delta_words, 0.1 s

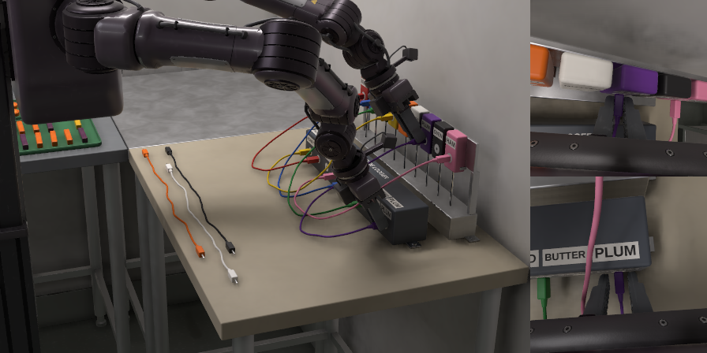R 221 768 1542, 44 89 15, 32 0 -95, 23. L 309 647 1681, 54 83 -16, 30 -37 -88, 11. Base. Camera 812, 0 40 92, 100 0 0

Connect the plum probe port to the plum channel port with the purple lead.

R left 1 down 1 near 1 tipaway 0 L right 0 tipaway 0 open 12 B500500500
